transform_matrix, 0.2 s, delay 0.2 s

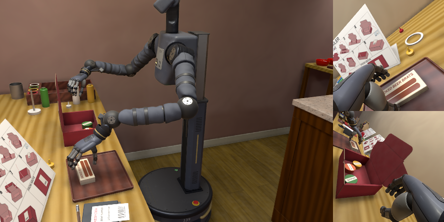R 583 -174 933, 23 30 -93, 56 74 38, 36, tips 15 21 124, 21 72 126, 4 73 126, -13 73 121, -27 75 109. L 576 472 841, 12 2 -99, -98 -15 -12, 75, tips 15 -2 124, 21 -91 126, 4 -92 126, -13 -92 121, -27 -93 108. Base. Camera 554 1522 1480, -28 -88 -37, -96 29 2
right matrix: -0.795 0.562 0.227 0.583 0.606 0.737 0.300 -0.174 0.001 0.376 -0.927 0.933; gripper: 0.036; thumb: 0.015 0.021 0.124; index: 0.021 0.072 0.126; middle: 0.004 0.073 0.126; ring: -0.013 0.073 0.121; little: -0.027 0.075 0.109
left matrix: 0.155 -0.980 0.121 0.576 -0.988 -0.154 0.019 0.472 0.000 -0.122 -0.993 0.841; gripper: 0.075; thumb: 0.015 -0.002 0.124; index: 0.021 -0.091 0.126; middle: 0.004 -0.092 0.126; ring: -0.013 -0.092 0.121; little: -0.027 -0.093 0.108
base: 0.000 0.000 0.000

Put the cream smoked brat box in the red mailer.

left matrix: 0.147 -0.982 0.121 0.575 -0.989 -0.146 0.019 0.470 -0.001 -0.122 -0.993 0.820; thumb: 0.015 -0.001 0.124
